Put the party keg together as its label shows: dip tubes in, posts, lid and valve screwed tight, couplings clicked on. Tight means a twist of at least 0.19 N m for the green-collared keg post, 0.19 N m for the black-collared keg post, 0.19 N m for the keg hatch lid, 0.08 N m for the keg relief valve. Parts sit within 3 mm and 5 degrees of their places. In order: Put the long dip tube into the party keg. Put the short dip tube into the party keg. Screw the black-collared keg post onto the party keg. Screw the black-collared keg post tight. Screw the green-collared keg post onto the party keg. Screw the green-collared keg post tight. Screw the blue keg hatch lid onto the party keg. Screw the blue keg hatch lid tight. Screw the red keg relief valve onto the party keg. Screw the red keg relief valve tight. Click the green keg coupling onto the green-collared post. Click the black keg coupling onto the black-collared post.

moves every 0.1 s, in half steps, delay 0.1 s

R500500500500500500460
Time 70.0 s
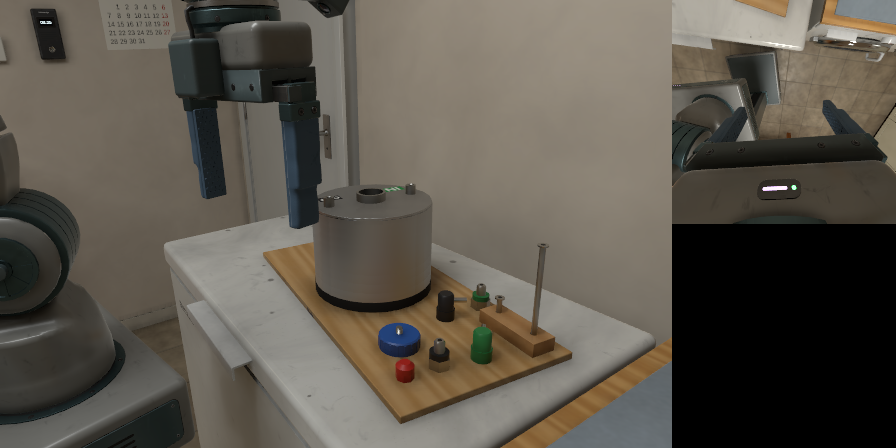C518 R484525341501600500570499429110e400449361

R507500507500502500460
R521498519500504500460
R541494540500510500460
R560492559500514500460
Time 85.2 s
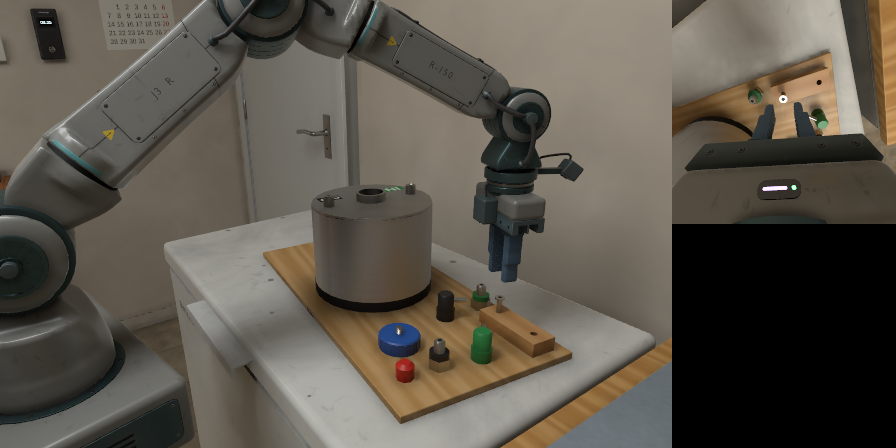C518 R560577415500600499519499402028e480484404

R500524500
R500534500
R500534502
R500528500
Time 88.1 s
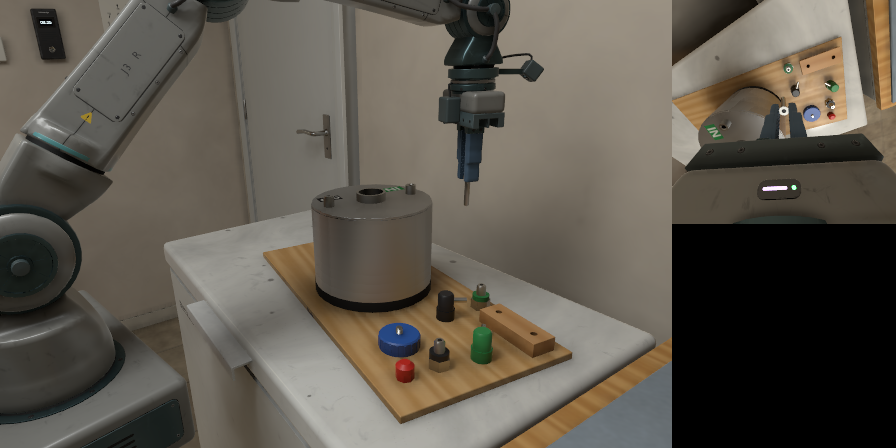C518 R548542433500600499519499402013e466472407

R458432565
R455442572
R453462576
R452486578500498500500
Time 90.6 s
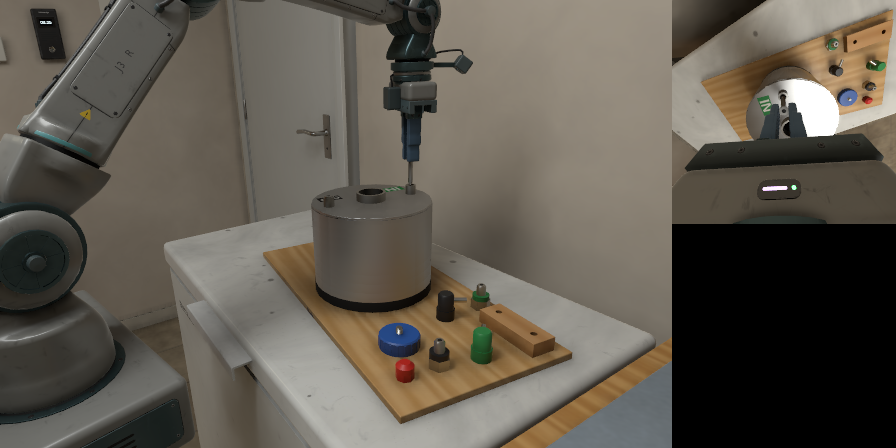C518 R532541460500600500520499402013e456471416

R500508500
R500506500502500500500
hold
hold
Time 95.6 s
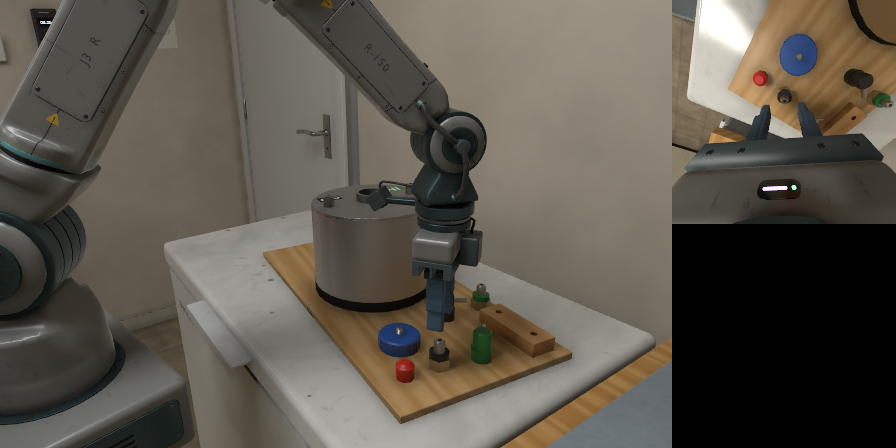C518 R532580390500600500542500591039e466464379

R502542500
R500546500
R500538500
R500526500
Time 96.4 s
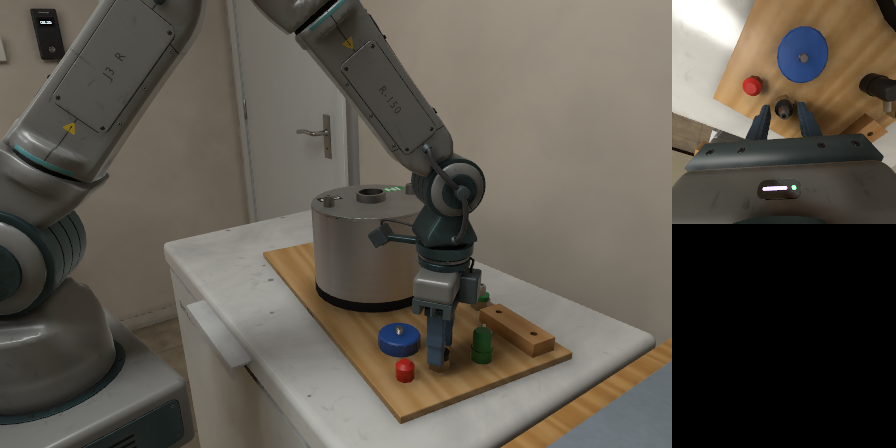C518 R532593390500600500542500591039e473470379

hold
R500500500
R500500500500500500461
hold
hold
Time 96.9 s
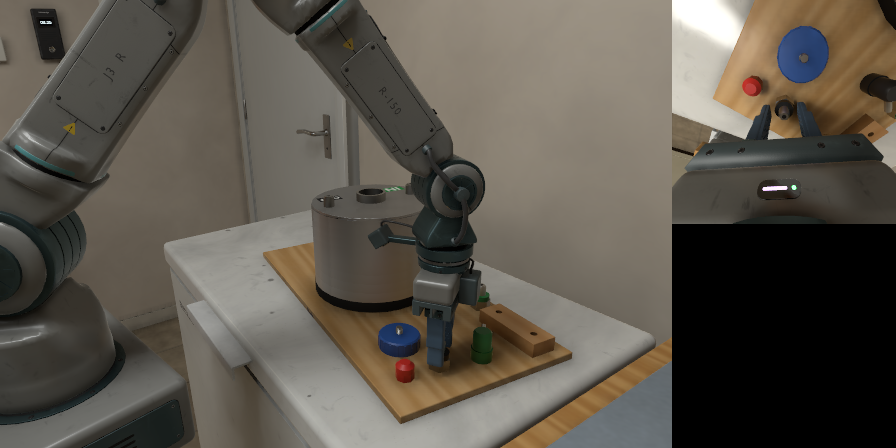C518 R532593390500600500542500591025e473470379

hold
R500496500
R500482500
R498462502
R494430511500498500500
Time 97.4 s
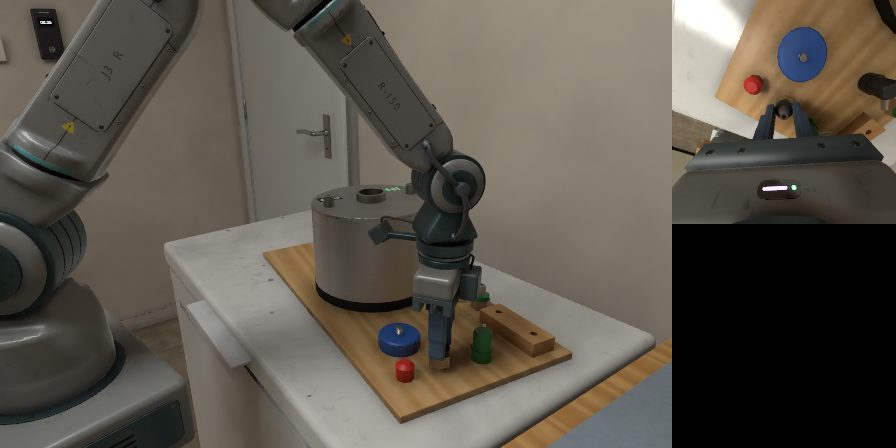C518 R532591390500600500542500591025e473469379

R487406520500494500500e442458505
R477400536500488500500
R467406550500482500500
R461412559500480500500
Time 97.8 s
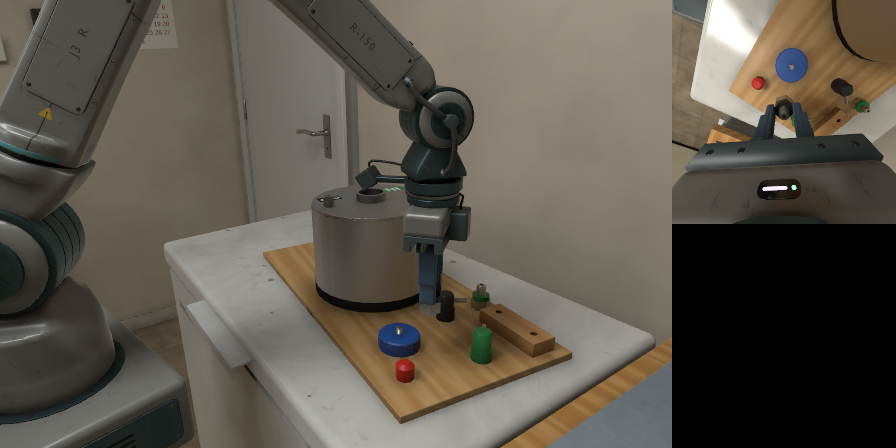C518 R529571396501600500536499593025e461461380

R457416563500478500500
R456418566500478500500
R456418568500478502500
R456418568500478502500
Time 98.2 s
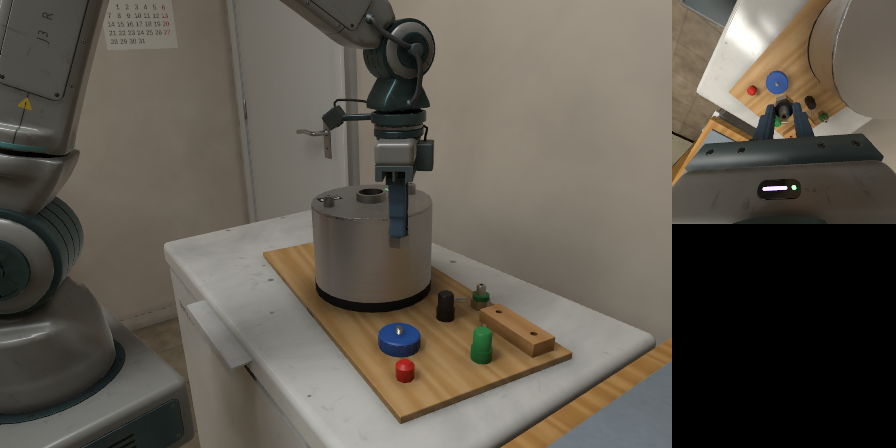C518 R519553410501600500520500598025e448455381

R456422568500478500500
R449440577500474500500
R445458586500472500500
R441476590500470502500
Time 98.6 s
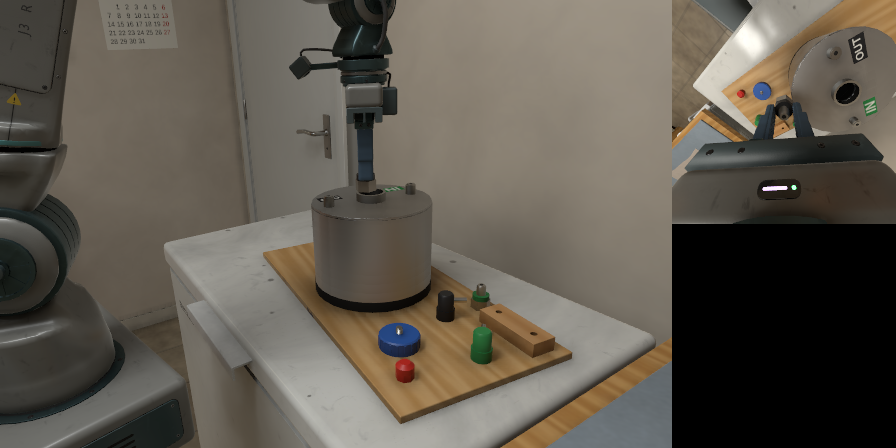C518 R509538426501600500502500600025e438452382

R441488590500470502500
R449516575500474500500
R462540555500482500500
R480544529502490500500
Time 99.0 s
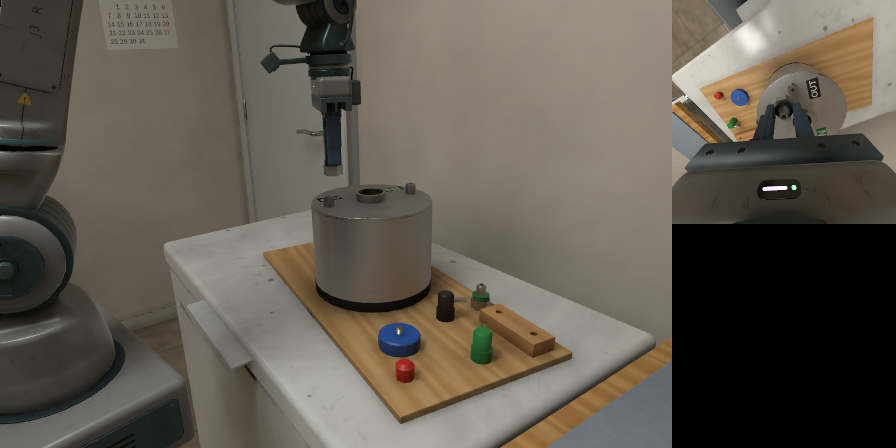C518 R497539443501600500482501598025e436452386

R494534511
R498518500
R500506500500500500500
R500500500
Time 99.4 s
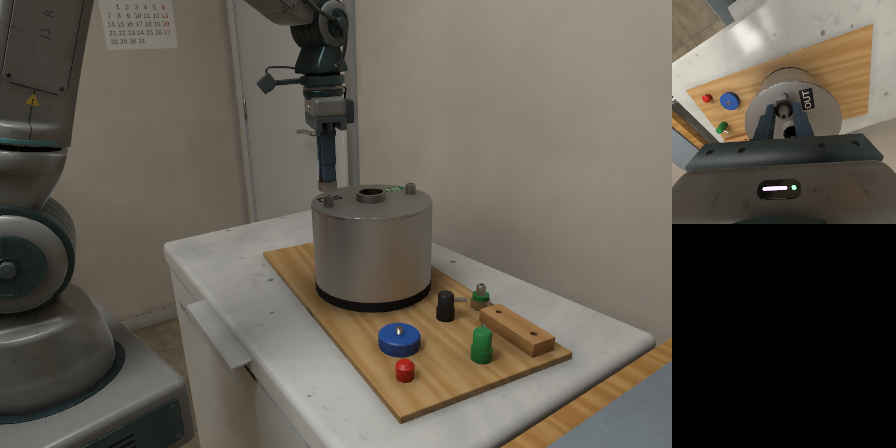C518 R495545446501600501479500598025e438452388

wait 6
R500502500
R500510500
R502514500
R502516500
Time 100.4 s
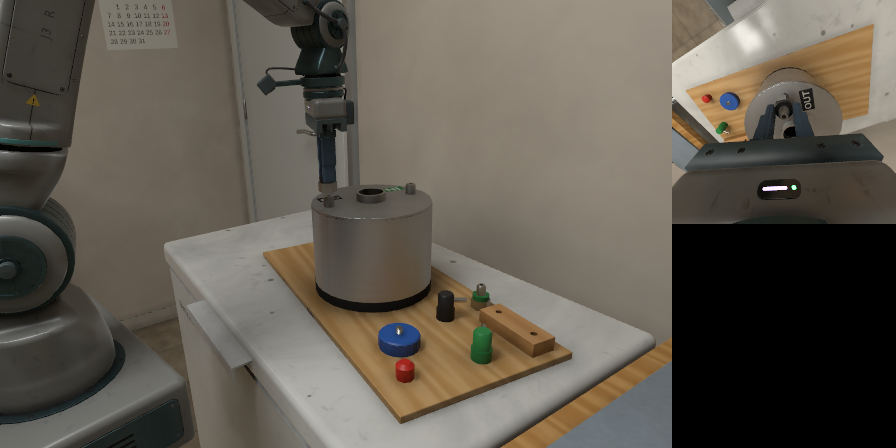C518 R495546446501600500479500598025e439453388

R500514500
R500510500
R500506500
R500506500
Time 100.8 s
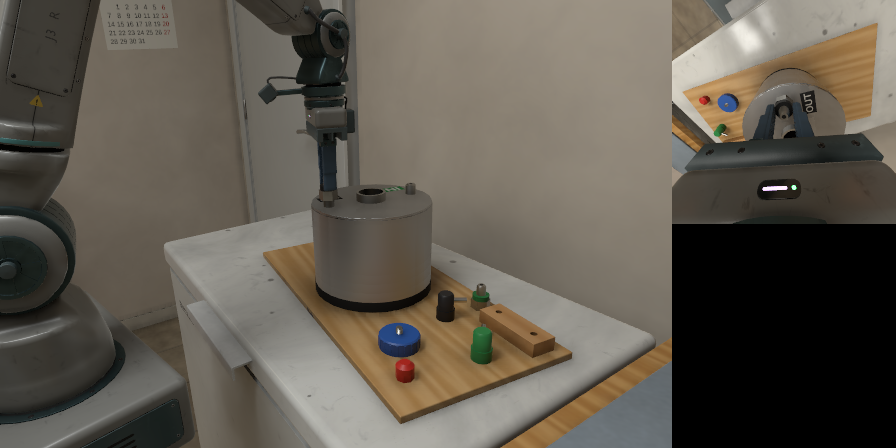C518 R496549446501600500479500598025e440453389

R500506500
R500506500
R500506500
R500506500
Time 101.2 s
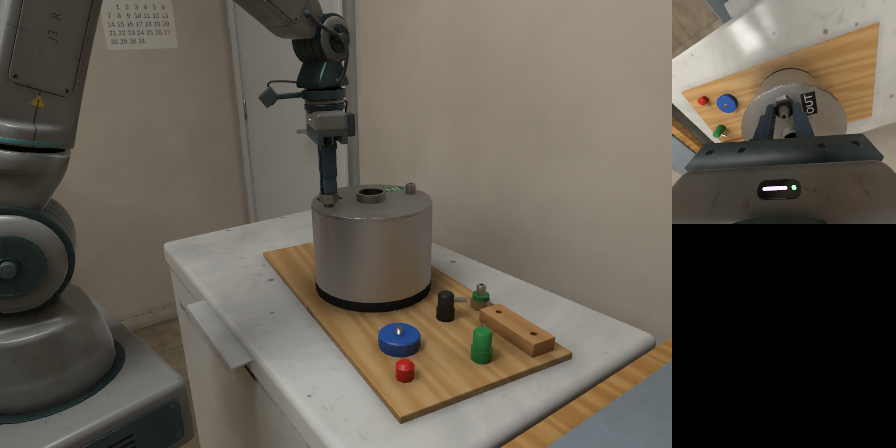C518 R496550446501600500479500598025e440453389

R500506500
hold
hold
R500506500500530500500
R500506500500562500500
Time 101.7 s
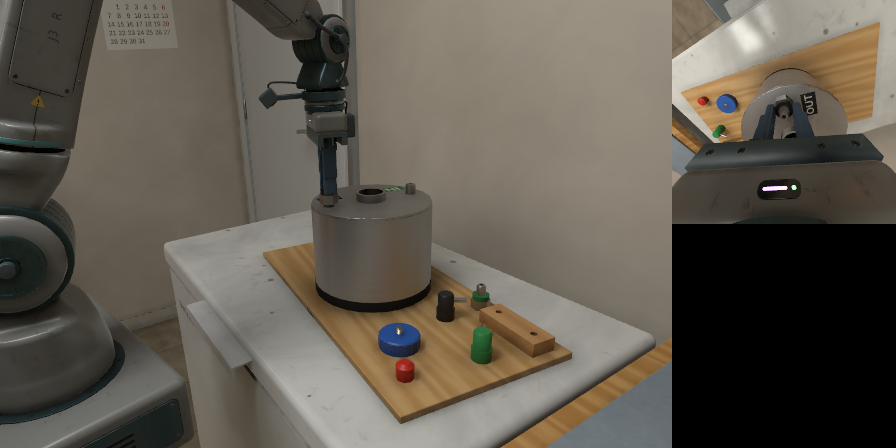C518 R496550446501600500481500598025e440453389

R500506500500586500500
R500506500500602500500
R500506500500612500500
R500506500500614500500
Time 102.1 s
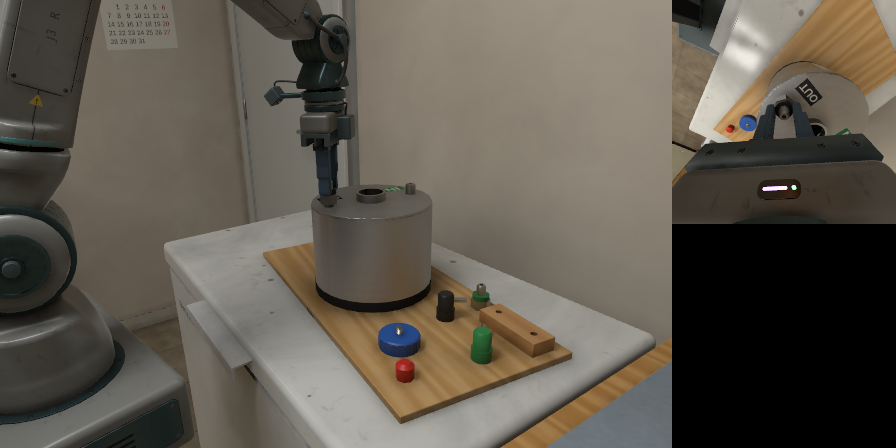C518 R496550446501600500536499593025e439453390

R500506500500614500500
R500506500500612500500
R500506500500612500500
R500506500500614500500
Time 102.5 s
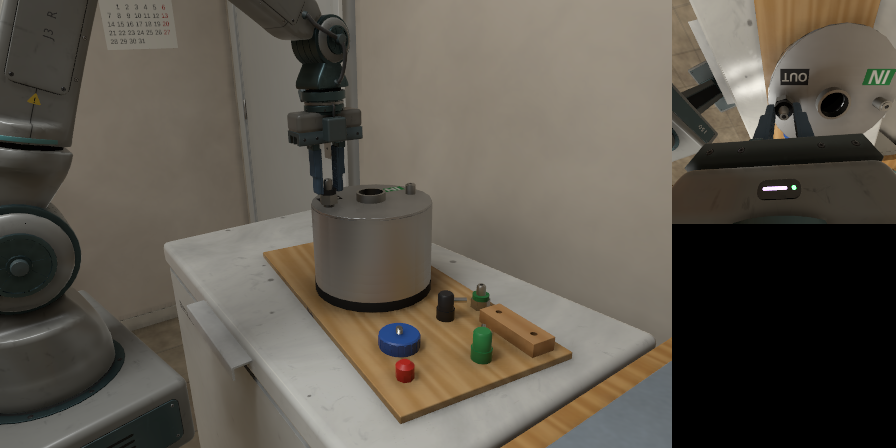C518 R496550446501600501593499536025e438453392

R500506500500614500500
R500506500500612500500
R502506502500612500500
R502506500500614500500
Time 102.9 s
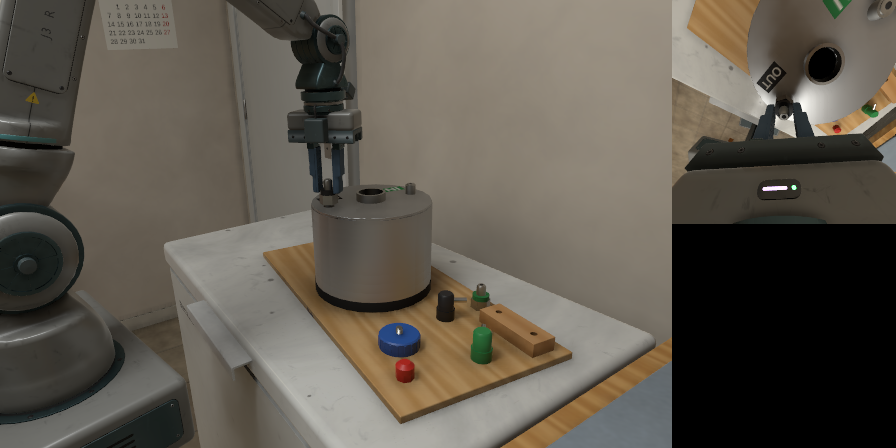C518 R496550446501600500590499456025e436453393

R502506500500614500500
R502506500500612500500
R502506500500612500500
R502506500500614500500
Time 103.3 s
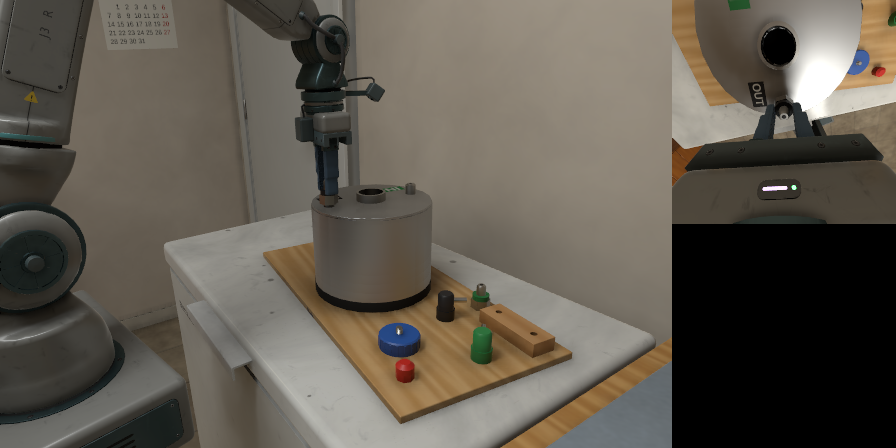C518 R495550446501600500518500402025e435453395

R502506500500614500500
R502506500500614500500
R502506500500614500500
R502506500500612500500
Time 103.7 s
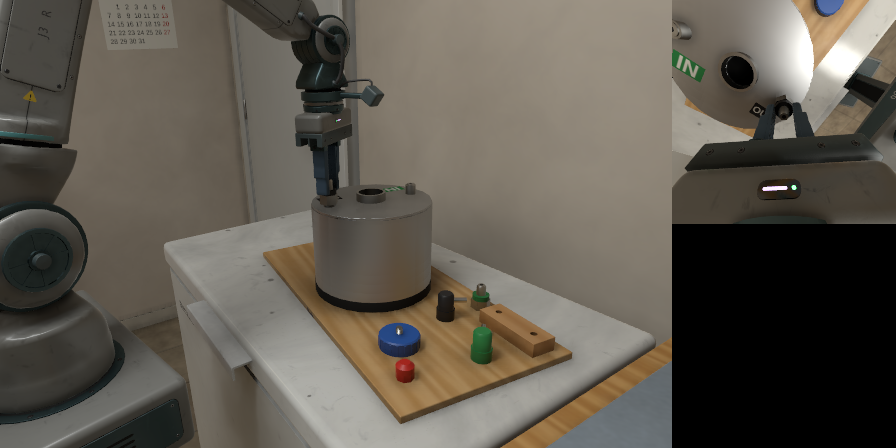C518 R495550446501600500448500415025e433453397

R502506500500612500500
R502506500500614500500
R502506500500614500500
R502506500500614500500
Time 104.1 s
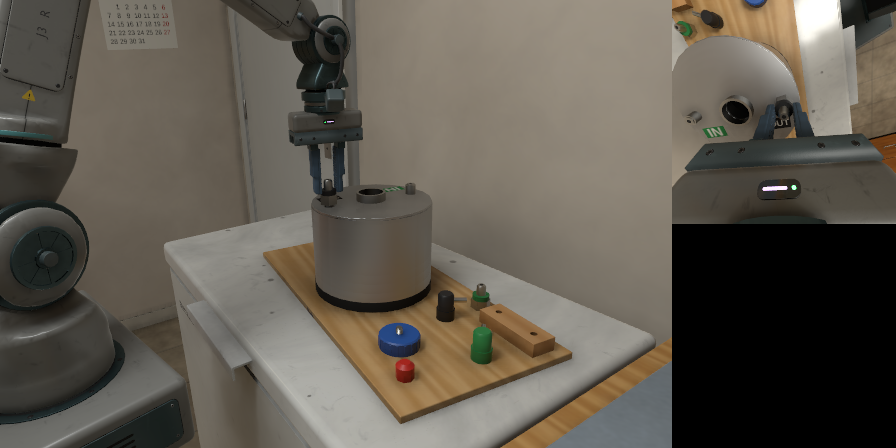C518 R496550446500600500400500491025e432454399

R502506500500614500500
R502506500500606500500
R502506500500566500500
R502506500500524500500
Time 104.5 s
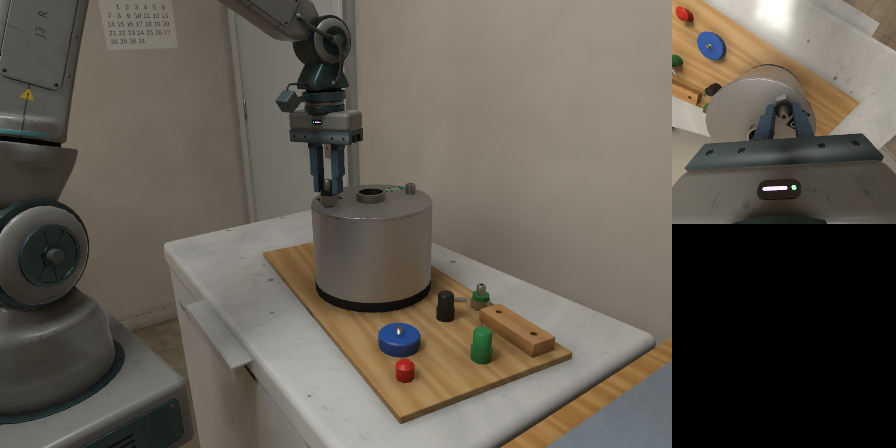C518 R496551446500600500422500563025e430454401

hold
R500506500500502500500
hold
hold
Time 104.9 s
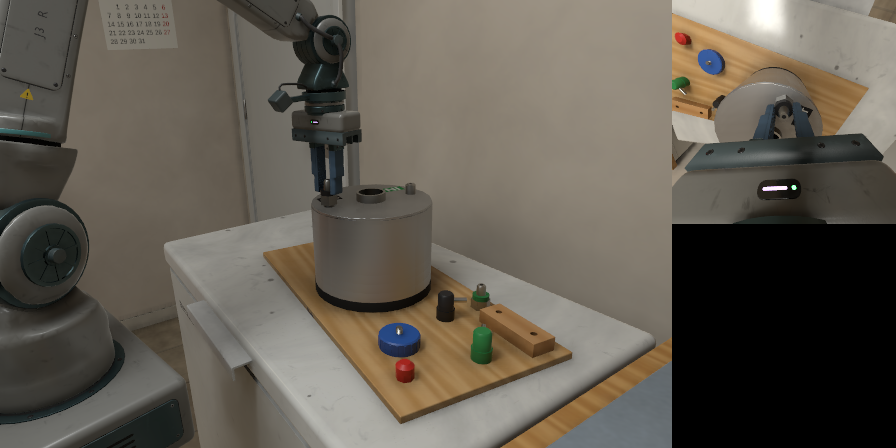C518 R496551446500600500425500566025e430454401

R500500500
hold
hold
hold
R500500500500500500511
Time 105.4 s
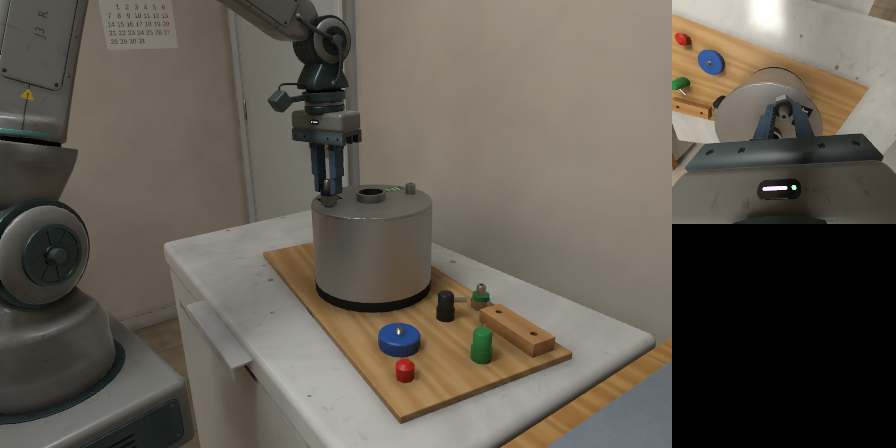C518 R496551446500600500425500567025e430454401

R500502500
R500506500500498500500
R500504500500476500500
R500500500500448500500
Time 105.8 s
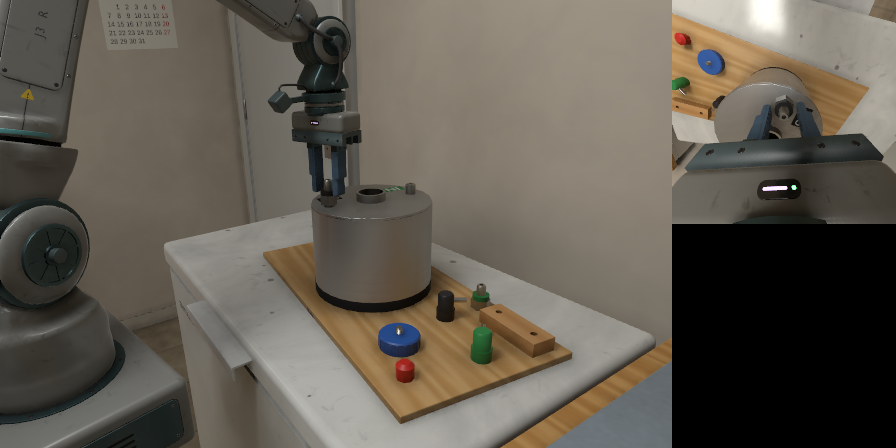C518 R496551446500600500425500566036e430454402

R500498498500420500500
R500498498500400500500
R500498500500392500500
R500498500500390500500
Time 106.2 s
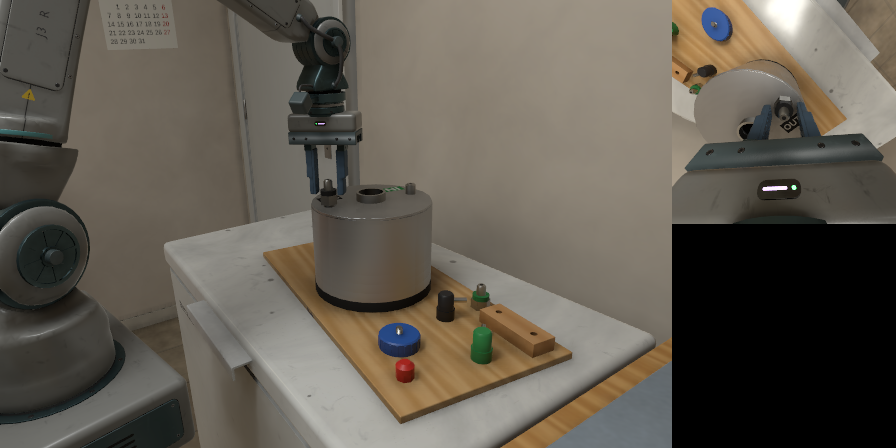C518 R496551446501600500402501517036e431454400

R500500500500390500500
R500500500500390500500
R500500500500390502500
R500500500500390502500
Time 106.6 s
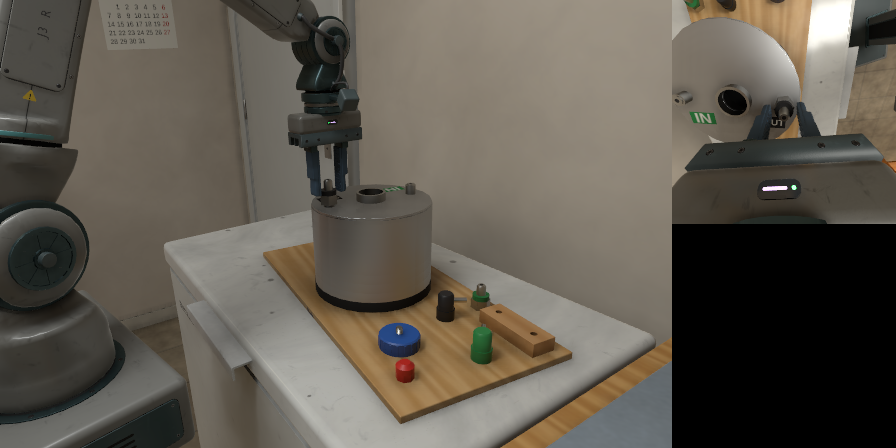C518 R496551446501600500420501440036e433453398

R500500500500390500500
R500500500500388500500
R500500500500388500500
R500500500500390500500
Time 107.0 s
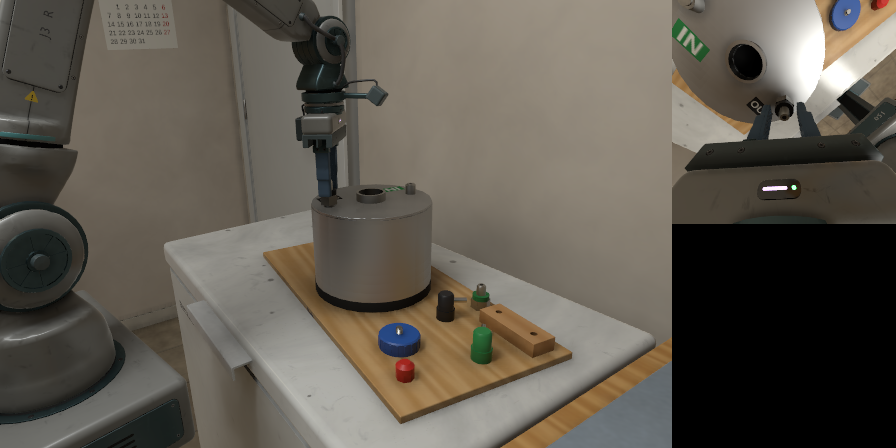C518 R496551446501600500490500401036e434453396

R500500500500390500500
R500500500500390500500
R500500500500390500500
R500500500500390500500
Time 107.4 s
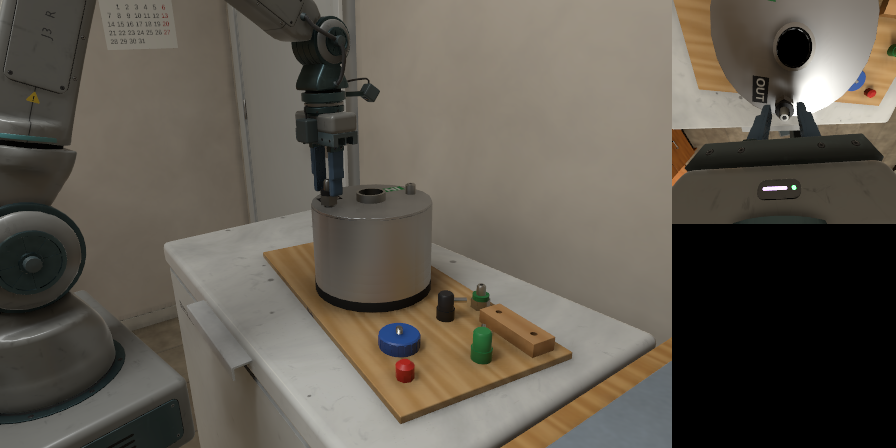C518 R496551446501600500566500425036e436453394

R500500500500390500500
R500500500500388500500
R500500500500388500500
R500500500500390500500
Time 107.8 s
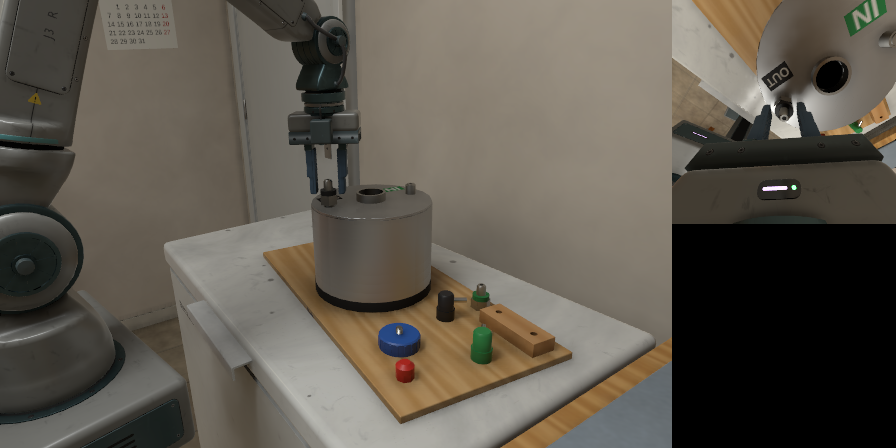C518 R496551446501600500600499497036e437453393

R500500500500390500500
R500500500500390500500
R500500498500390500500
R500500500500390500500
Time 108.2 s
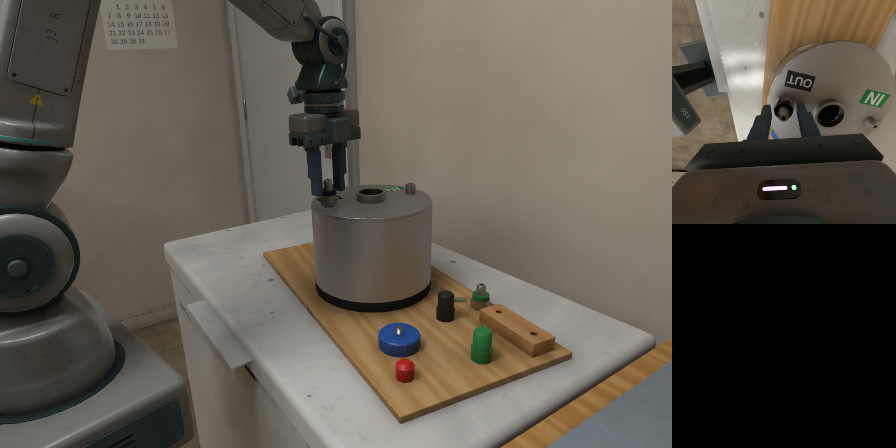C518 R496551446501600500570499571036e439453391

R500500500500390500500
R500498500500388500500
R500500500500388500500
R500500500500392500500
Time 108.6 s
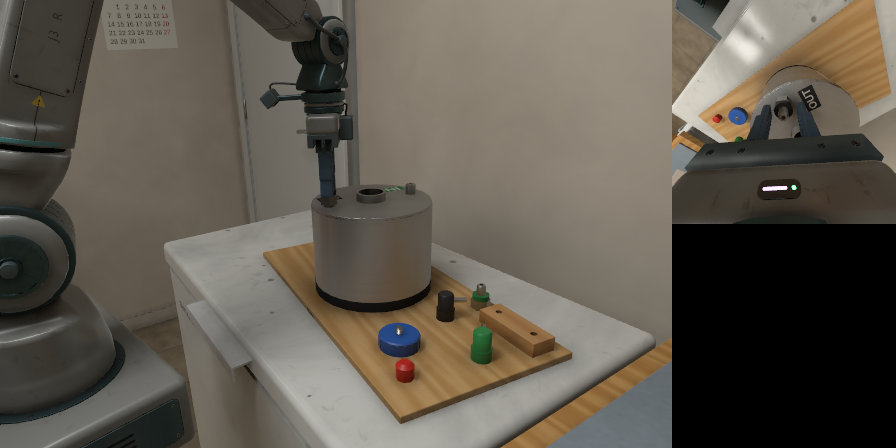C518 R496551446501600500495500600036e440453389

R500500500500428500500
R500500500500470500500
hold
R500500500
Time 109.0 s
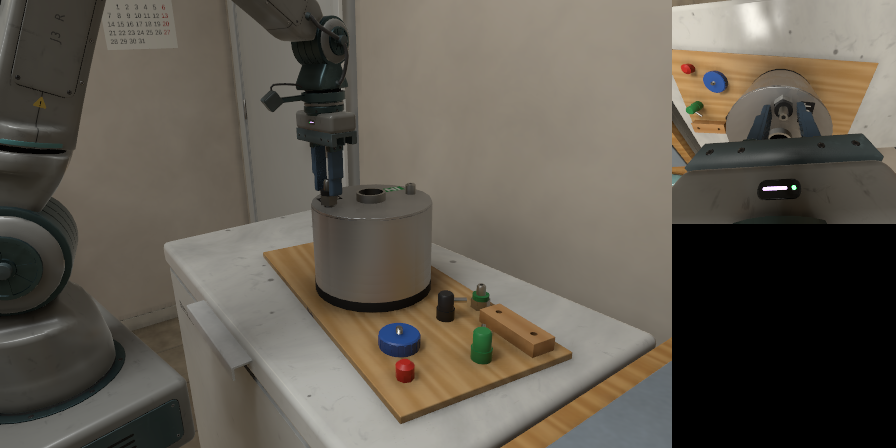C518 R496551446501600500444501583036e442454388

R500500498500502502464
hold
R500500500500500500500
hold
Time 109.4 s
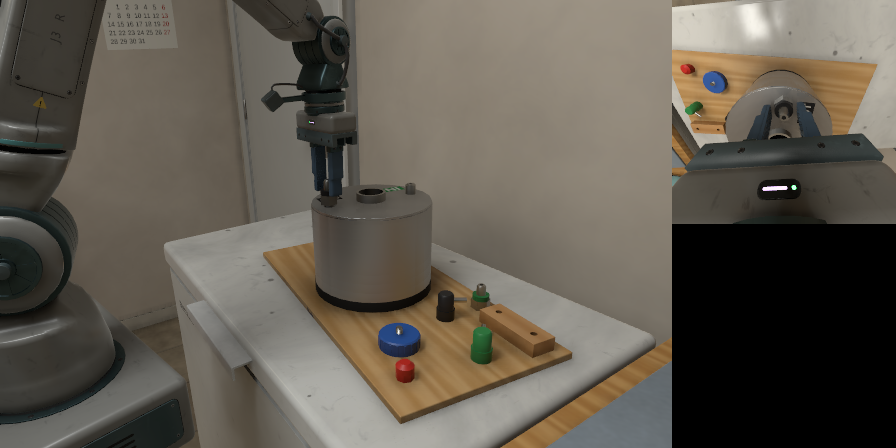C518 R496551446500600500445500584036e442454388

hold
hold
hold
hold
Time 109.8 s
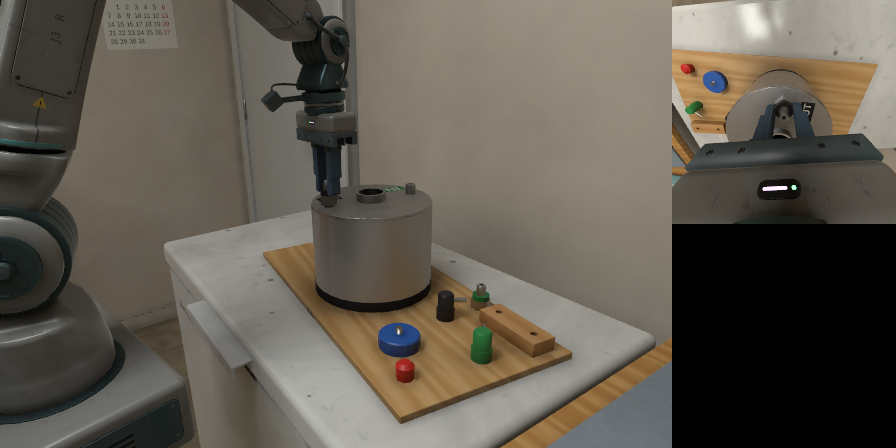C518 R496551446501600500445500583025e442454388

R500500500500502500500
R500500500500524500500
R500500500500552500500
R500500500500580500500
R500500500500600500500
